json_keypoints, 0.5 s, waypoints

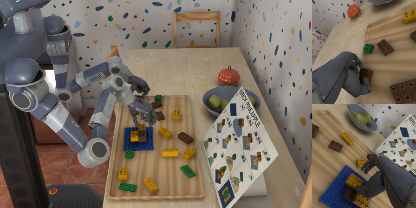R 451 19 819, 1 -1 -100, 99 10 1, 44, tips 15 16 125, 24 76 125, 7 75 125, -10 41 58, -22 40 53. L 421 321 762, 0 0 -100, -86 -50 0, 15, tips 17 -25 106, 17 -67 107, 6 -43 71, -10 -40 64, -21 -39 57. Base. Camera 512 -1270 1734, 0 84 -54, 100 -1 -2
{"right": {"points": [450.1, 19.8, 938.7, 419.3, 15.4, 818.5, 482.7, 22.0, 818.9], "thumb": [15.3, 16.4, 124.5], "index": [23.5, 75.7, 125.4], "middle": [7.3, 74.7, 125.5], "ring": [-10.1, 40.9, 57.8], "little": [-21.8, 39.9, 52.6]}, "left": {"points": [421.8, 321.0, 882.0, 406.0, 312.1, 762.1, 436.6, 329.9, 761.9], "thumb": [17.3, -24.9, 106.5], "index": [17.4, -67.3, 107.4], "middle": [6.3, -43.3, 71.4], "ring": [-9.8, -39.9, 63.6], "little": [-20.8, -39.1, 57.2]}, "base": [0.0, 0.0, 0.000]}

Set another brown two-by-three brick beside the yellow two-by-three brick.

{"right": {"points": [571.1, -1.5, 935.6, 540.2, -19.7, 815.6, 601.8, 16.4, 815.5], "thumb": [15.3, 13.5, 124.5], "index": [23.5, 80.2, 125.2], "middle": [6.3, 79.6, 125.4], "ring": [-10.0, 39.9, 63.4], "little": [-21.3, 38.9, 57.7]}, "left": {"points": [421.8, 287.7, 914.2, 411.2, 284.3, 794.2, 430.6, 291.4, 794.1], "thumb": [17.2, -30.6, 105.2], "index": [18.4, -61.3, 105.6], "middle": [6.3, -43.4, 66.6], "ring": [-9.7, -39.8, 58.9], "little": [-19.8, -39.1, 54.2]}}
